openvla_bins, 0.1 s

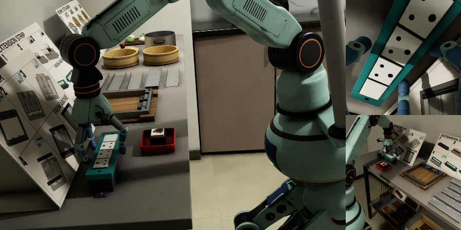R -178 89 1048, 11 91 39, -99 10 4, 77, tips 0 -54 147, 36 23 146, -36 22 145. Base. Camera 510, -9 -92 -38

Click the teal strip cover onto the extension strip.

127 120 125 128 128 128 185 128 130 128 128 128 128 128 128 128 128 128 128
